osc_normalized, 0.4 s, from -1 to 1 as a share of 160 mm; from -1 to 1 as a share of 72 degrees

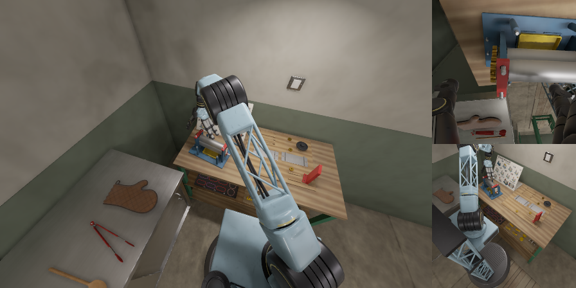R 633 544 1051, -34 3 -94, -20 -98 4, 152, tips 0 -91 176, 30 123 159, 0 90 178, -30 122 159. Base. Head 17 52. Camera 13 249 1775, 59 17 -79, 29 -96 1

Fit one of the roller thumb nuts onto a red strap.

[0.003, -0.028, 0.214, 0.001, -0.006, 0.099, -0.80, 0.000, 0.080, 0.003, 0.000, 0.000, 0.000, 0.000, -0.072, 0.002, 0.000, -0.002, 0.008, 0.000, 0.000, 0.000, 0.000, 0.000]
